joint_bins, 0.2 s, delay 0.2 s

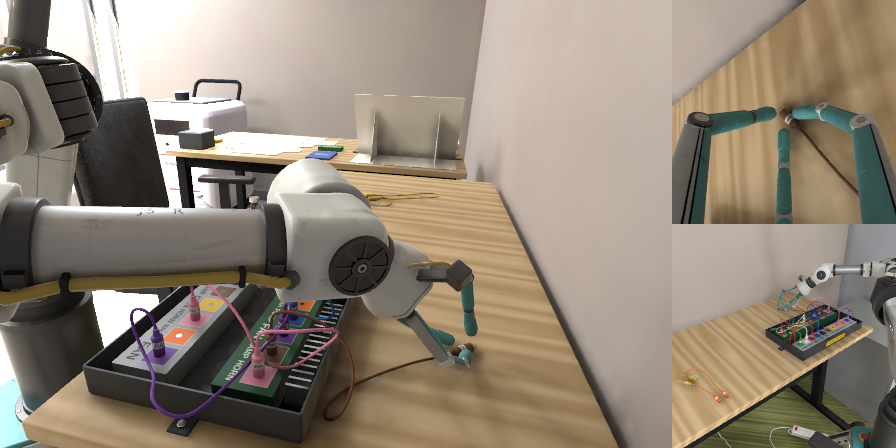R joints 115 113 -106 106 -91 38 -7, 535 -586 24, 70 -2 -71, -71 2 -71, 22, tips 0 -17 200, 15 9 200, -15 9 199. Torso joints 149. Base. Camera 187 -887 346, 44 82 -36, 89 -46 2

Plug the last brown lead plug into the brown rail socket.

128 128 127 127 128 126 127 23 128 132 128 125 126 128 130 127 128 128 128 128 128
